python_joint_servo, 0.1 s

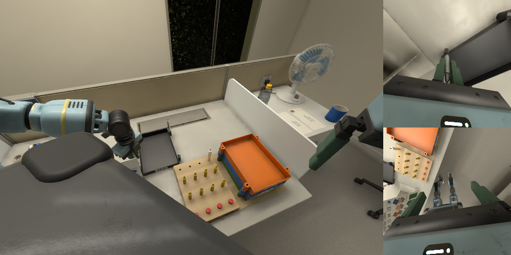R joints 113 29 -62 116 -69 115 -87, 347 -116 454, 0 0 -100, -1 -100 0, 110. L joints 106 88 -119 120 74 -65 -49, 312 452 112, 0 1 -100, 100 10 0, 13. Torso joints 482. Base. Head 32 44. Camera 129 44 658, 61 38 -69, 53 -85 0
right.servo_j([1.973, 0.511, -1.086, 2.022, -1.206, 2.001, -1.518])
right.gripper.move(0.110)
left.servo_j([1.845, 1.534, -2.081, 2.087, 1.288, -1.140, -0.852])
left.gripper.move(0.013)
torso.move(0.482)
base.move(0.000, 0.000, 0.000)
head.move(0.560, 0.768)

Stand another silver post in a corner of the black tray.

left.servo_j([1.842, 1.534, -2.082, 2.089, 1.284, -1.135, -0.847])
left.gripper.move(0.000)
